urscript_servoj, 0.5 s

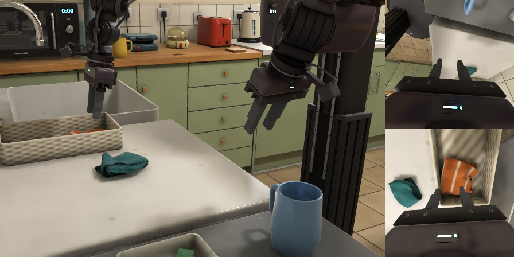R joints 95 23 -111 71 -66 3 -41, 619 -143 954, 18 0 -98, 2 -100 0, 47. L joints 102 85 -105 115 -71 20 40, 406 295 1021, 5 -43 -90, 99 12 0, 37. Torso joints 791. Base. Camera 848 890 1258, -43 -85 -32, -90 44 2
servoj([1.6649, 0.3956, -1.9452, 1.2313, -1.1549, 0.0563, -0.7243]) # right
rq_move(147) # right
servoj([1.7859, 1.4825, -1.8283, 2.0147, -1.2330, 0.3502, 0.7042]) # left
rq_move(170) # left
set_torso([0.791])
set_base([0.000, 0.000, 0.0000])

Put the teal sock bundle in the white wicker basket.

servoj([1.6352, 0.1828, -1.9022, 1.2202, -1.1580, -0.0375, -0.5683]) # right
rq_move(13) # right
servoj([1.7865, 1.4821, -1.8277, 2.0158, -1.2333, 0.3504, 0.7058]) # left
set_base([0.000, 0.000, -0.0005])
